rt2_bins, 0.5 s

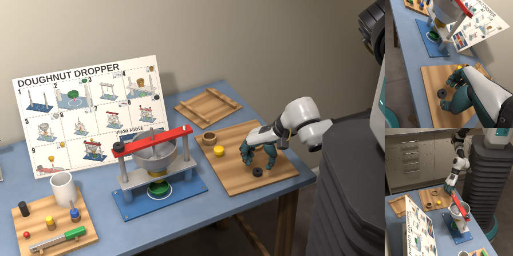R 228 -324 58, 0 0 -100, 86 -51 0, 42, tips 15 18 124, 21 75 125, 4 75 125, -13 76 121, -27 78 109. Base. Camera 447 650 1000, -3 -78 -63, -99 8 -5

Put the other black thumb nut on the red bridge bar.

0 128 129 106 128 128 128 143 128 128 128 128 128 128 128 128 128 128 128 128 128 128 128 128 128 128
